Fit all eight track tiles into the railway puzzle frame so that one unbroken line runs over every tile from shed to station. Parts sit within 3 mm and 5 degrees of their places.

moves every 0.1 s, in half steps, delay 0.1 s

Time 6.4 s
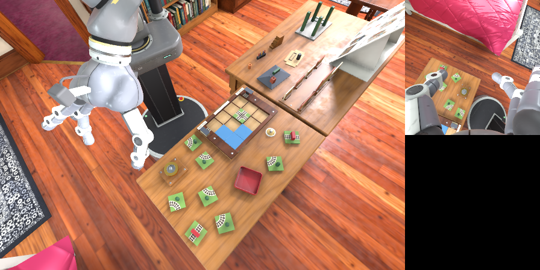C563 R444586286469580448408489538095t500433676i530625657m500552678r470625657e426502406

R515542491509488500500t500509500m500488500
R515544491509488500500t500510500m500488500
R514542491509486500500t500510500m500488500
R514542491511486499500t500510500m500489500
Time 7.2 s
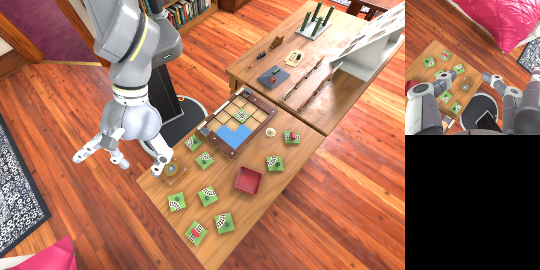C563 R451606282478587456403485518051t500455676i530625657m500530678r470625657e431505395

R512544492506488499500t500512500
R512544492506488499500t500503499i500499501m500494499r500499501
R511544495507486497500t500502499i500499500m500500501r500499500
R510544493507488497500t500503499i500499500m500498499r500499500
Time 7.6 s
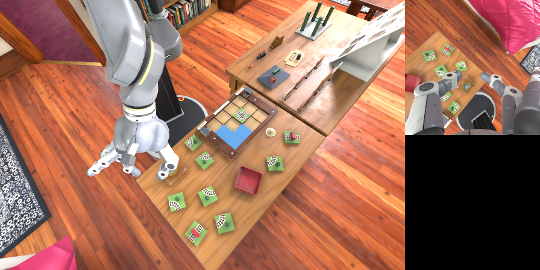C563 R453614281481589458402484510039t500466676i530625657m500528678r470625657e433507391

R510546493505488497500t500511498i500497502m500489497r500497502
R512544492505488497500t500504500i500502499m500501500r500502499
R508544494505490497500t500502500i500501500m500497500r500501500
R508544494505488497500t500499501i500502499m500507502r500502499
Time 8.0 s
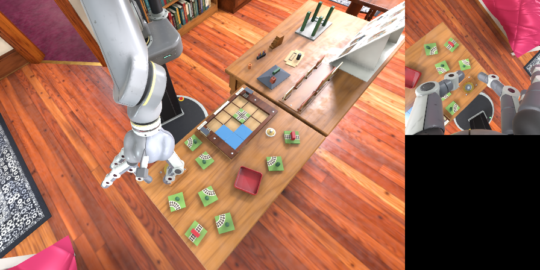C563 R456626279487592462401486499028t500471675i530624657m500522677r470624657e435511383

R506546495504488498500t500499501
R506546493504490498500
R506546495504490498500
R506546493503490496500
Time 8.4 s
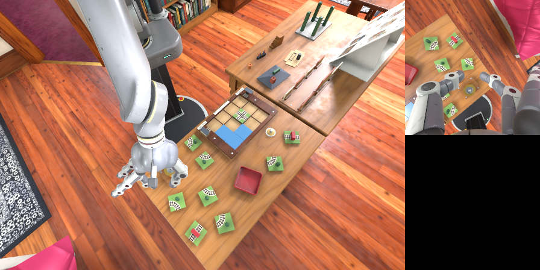C563 R458636277491593464401487490034t500470676i530624658m500527678r470624658e436514376

R504546494503490496500
R502546495504490498500
R502546495504492498500
R502546495501492497500
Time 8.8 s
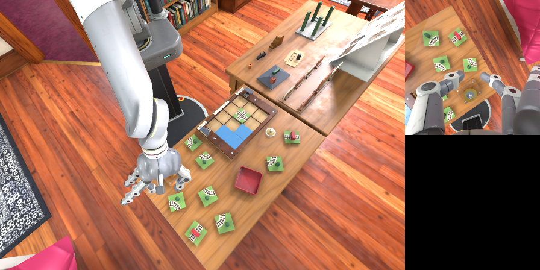C563 R458645276495594466402489483035t500470676i530624658m500528678r470624658e436517371

R500546496501492497500
R501546497501494497500
R501546497500494500500
R499548498500496500500e501522473
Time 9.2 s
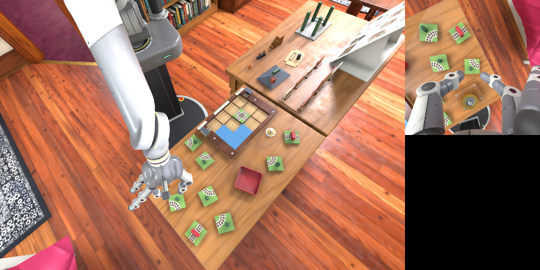C563 R459656275498595467403491477035t500470676i530624658m500528678r470624658e436522365

R499540498
R497532499
R501522502
R499514503
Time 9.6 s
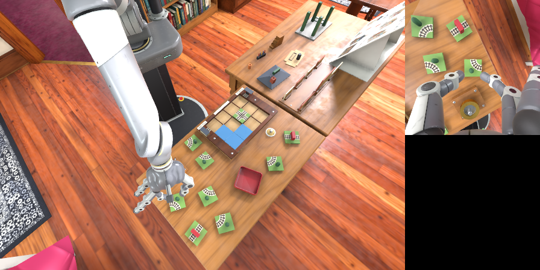C563 R459665275499595468403491476035t500470676i530624658m500528678r470624658e437526360

R498506501
R500504500
R500502500
hold
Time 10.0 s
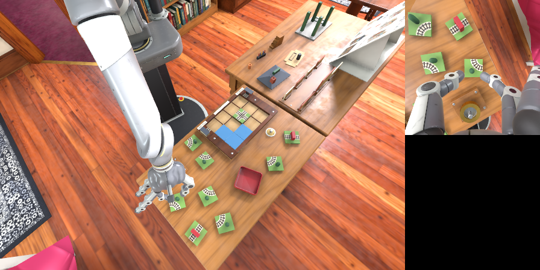C563 R459667275499595467403491476035t500470676i530624658m500528678r470624658e438527359

hold
hold
R497508499t500505500m500495500
R496518497500498500500
R496526495t500505500m500495500
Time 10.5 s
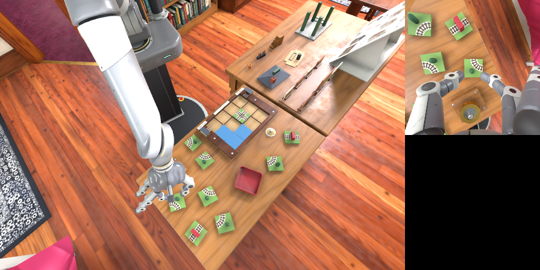C563 R458668275499595467404490475031t500471676i530624658m500526678r470624658e438529358

R497530495t500505500m500495500
R500530496t500505500m500495500
R501530497t500505500m500495500
R501522497t500505500m500495500
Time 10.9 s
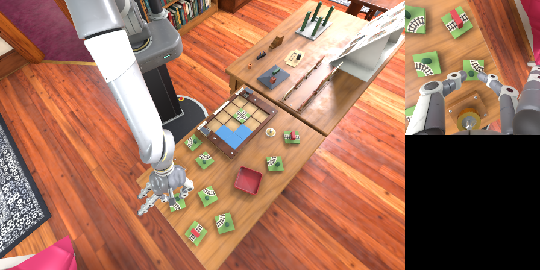C563 R458675274499595468404491475019t500477676i530624658m500520678r470624658e439533354

R500514500t500505500m500495500
R500506500t500505500m500495500
Rt500500501m500499500
Rt500503498i500499500m500494497r500499500
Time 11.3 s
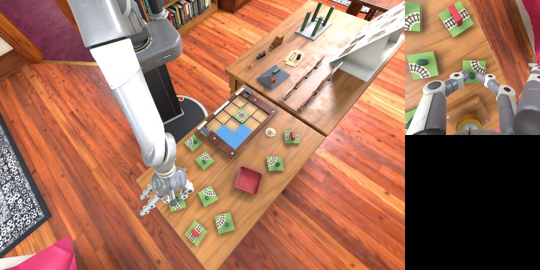C563 R458678273499595467404491475011t500481676i530624658m500516679r470624658e440534353

R500498500t500507496i500496503m500487494r500496503
R501488502t500511495i500492506m500482492r500492506
R501472502i500493506m500484493r500493506
R501454502i500495504r500495504
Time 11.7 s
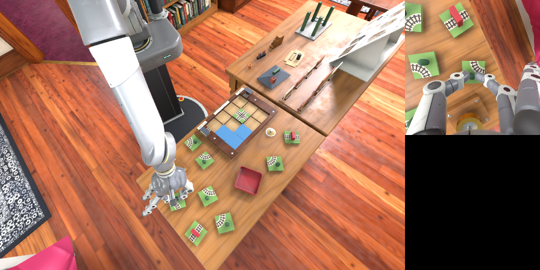C563 R458676274499595467404491475009t500482675i530614666m500514677r470614666e440533354

R502440504i500497502r500497502
R507424514500498500500i500497502r500497502
R514414529500494500500i500497502r500497502
R524426551498492501500i500497502r500497502e482448561
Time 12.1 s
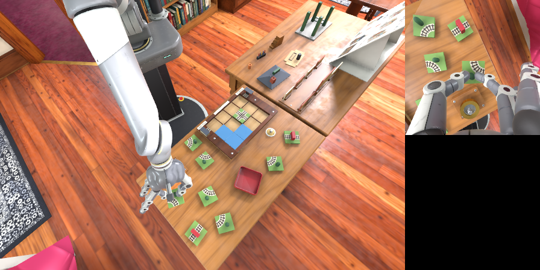C563 R459661276500594467404491474009t500482675i530609669m500514677r470609669e437525361

R532446569498490501500e492454563
R540466581500488500500
R543482586500486500500
R543494588498486501500
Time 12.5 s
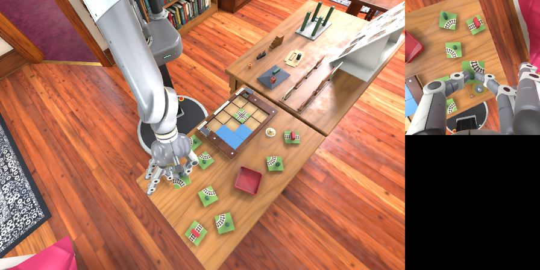C563 R468650294503594465407490464009t500482675i530607671m500514677r470607671e436513378

R544502590498488501500
R544508590499488498500
R543510588499488498500
R543512588500488500500
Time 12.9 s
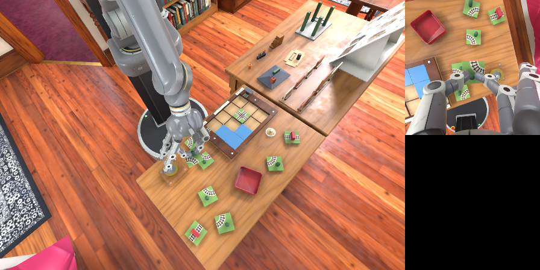C563 R477651311507593464410490457009t500482675i530607671m500514677r470607671e439510387

R543514588500488500500
R539516583500490500500e525496539
R537516575499490498500e526498536
R534516568499490498500e529500537
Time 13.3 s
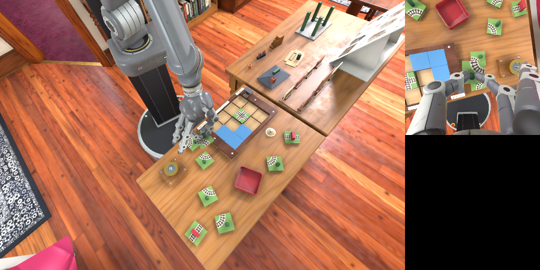C563 R486654330510593464414490450009t500482675i530607671m500514677r470607671e445508397

R531516565498490501500e532502540
R530516563498492501500e533504542
R529516562499492498500e535506546
R530518559499492498500e537508551
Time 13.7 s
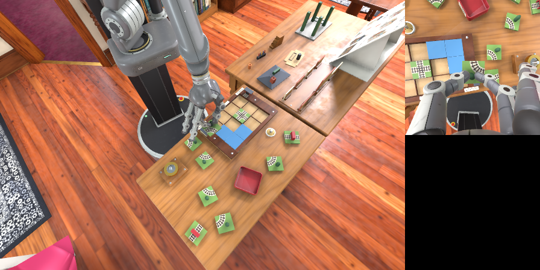C563 R495658346513592464418489443009t500482675i530607671m500514677r470607671e454509409

R528518560500492500500e539512555
R529520557498490501500e540516561
R526522556497490499500e544520566
R525524554499492498500
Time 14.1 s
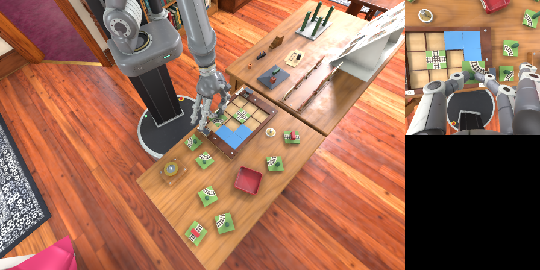C563 R501663359516592464423489438009t500482675i530607671m500514677r470607671e463512422

R523528549499492498500
R519534540e547534558
R514532525500496500500e537530536
R507524510e526522519
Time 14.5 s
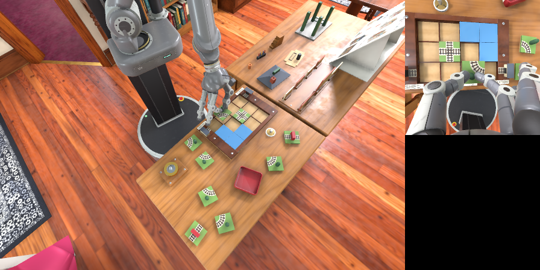C563 R505669368518592464425489435009t500482675i530607671m500514677r470607671e473519434

R501514502e516512506
R498506501499500498500e506504499
hold
hold
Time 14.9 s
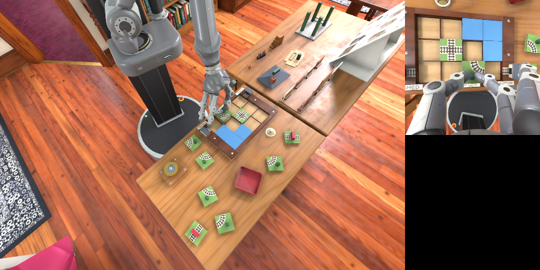C563 R505672368518591464425489434009t500482675i530607671m500514677r470607671e475521435

R500500500
hold
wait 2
R501508497499500503500
R503518496496500506500
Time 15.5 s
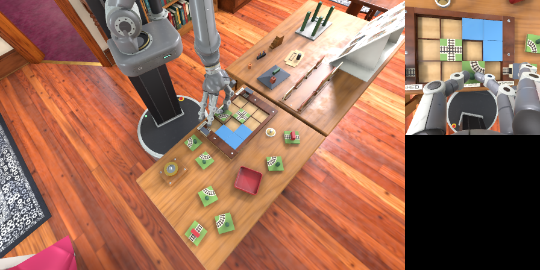C563 R506672368518591463425488434009t500482675i530607671m500514677r470607671e476521435

R502518499
R500512500
R498506501e505504496
R496504502
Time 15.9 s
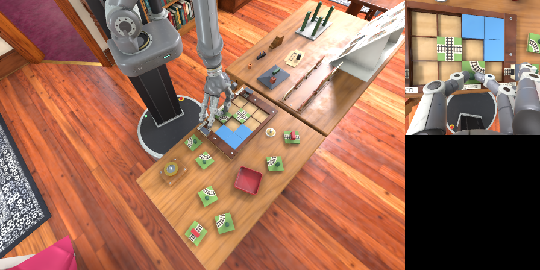C563 R506675368516591462426486435009t500482675i530607671m500514677r470607671e479524436

R498504501504500505500
R502504499509500509500
R502502495508500507500
R503502496507500506500
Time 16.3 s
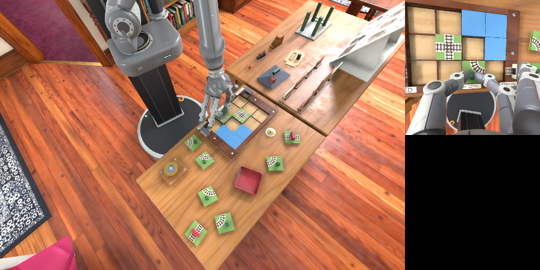C563 R506676367512593466426485434009t500482675i530607671m500514677r470607671e478522427

hold
hold
hold
Rt500507497m500488495
R499498498t500503499m500496499
